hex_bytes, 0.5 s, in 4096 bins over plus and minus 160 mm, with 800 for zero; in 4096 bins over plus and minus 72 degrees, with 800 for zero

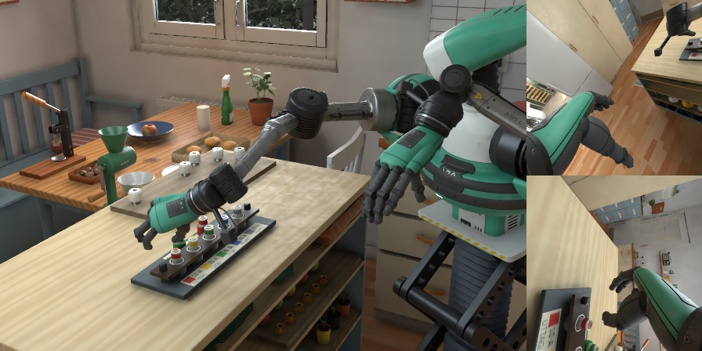R -228 621 1172, -30 77 56, -92 -8 -39, 44, tips 15 18 125, 24 75 126, 6 78 125, -10 40 66, -21 39 59. L 215 450 962, 0 100 0, 86 0 52, 96, tips 15 12 123, 21 -106 124, 4 -106 125, -13 -107 122, -28 -104 102. Base. Camera 747, -1 38 93, 100 2 0

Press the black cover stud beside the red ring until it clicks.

80E7F58B18529C6863B4280083D7FC8007CF8018007B88018007FF7F4800800800800800800800800800000800800800800800800800800800800800800800800800800800800
